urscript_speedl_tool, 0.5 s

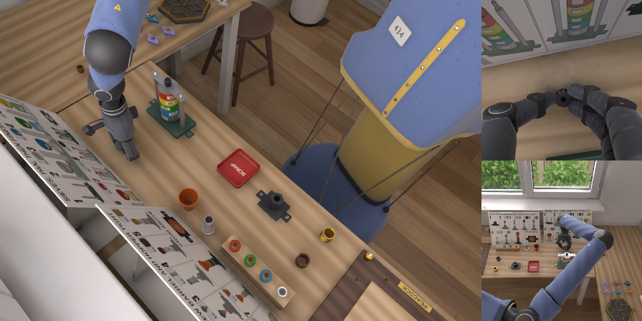R -225 857 533, 0 100 1, -53 -1 85, 18, tips 0 -21 176, 15 18 178, -15 21 178. Base. Camera 1621, 9 85 51, 99 -11 0

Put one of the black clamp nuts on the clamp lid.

speedl(in_tool([-0.006, 0.001, -0.143, 0.00, 0.00, 0.00]), a=5)
rq_move(250)
set_thumb([0.000, 0.000, 0.000])
set_index([0.000, 0.000, 0.000])
set_middle([0.000, 0.000, 0.000])
set_base([0.000, 0.000, 0.000])
